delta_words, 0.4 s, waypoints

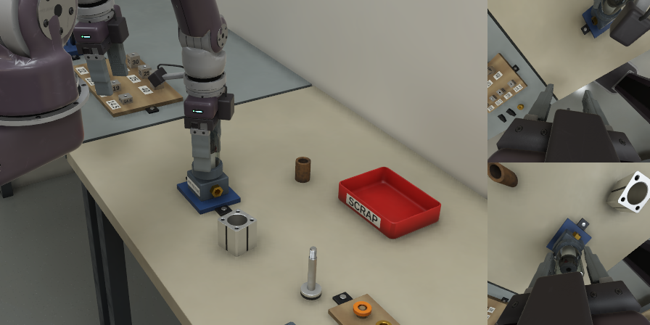R -65 652 1124, 0 100 0, -21 0 -98, 58. L -237 554 1226, 11 99 8, -27 11 -96, 58. Base. Camera 1587, 0 51 86, 100 0 0

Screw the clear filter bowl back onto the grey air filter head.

R right 0 ccw 52 L right 0 B500500500
